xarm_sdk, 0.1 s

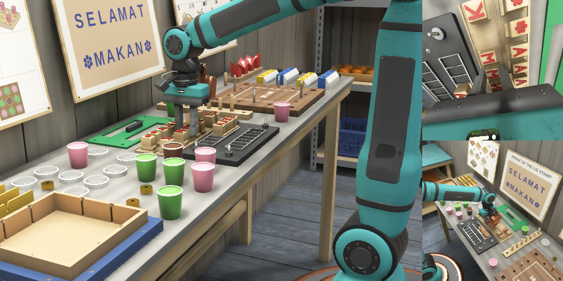R 543 -75 35, 0 0 -100, 100 -6 0, 27. Camera -34 1165 455, 36 -88 -31, -93 -38 -1
arm.set_servo_cartesian([543.1, -74.9, 34.8, 179.9, 0.0, 86.3])
arm.set_gripper_position(209)

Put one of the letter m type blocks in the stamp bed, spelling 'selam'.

arm.set_servo_cartesian([543.2, -74.5, 41.7, 179.9, 0.0, 86.3])
arm.set_gripper_position(140)
